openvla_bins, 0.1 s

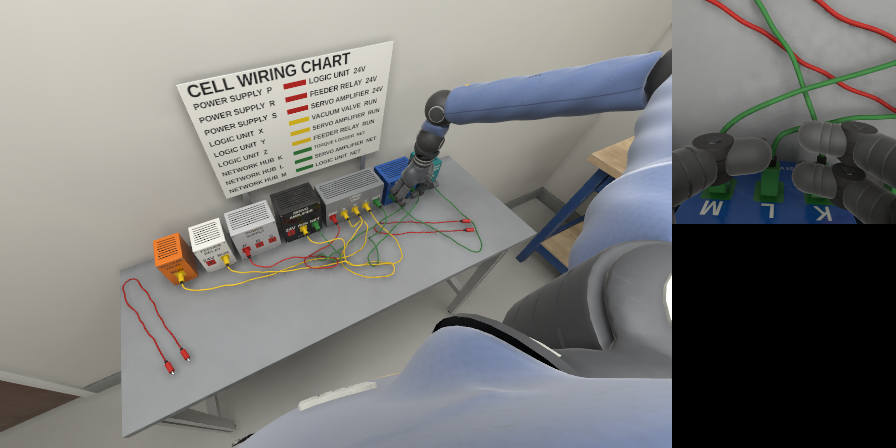R 264 -93 1037, -3 57 82, -90 34 -27, 15, tips 0 -20 159, 15 18 160, -15 17 160. Base. Head -26 52. Camera 829, 0 -62 -79

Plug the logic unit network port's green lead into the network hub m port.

121 132 127 129 132 125 26 128 128 128 128 128 128 128 128 128 128 128 128 128 128
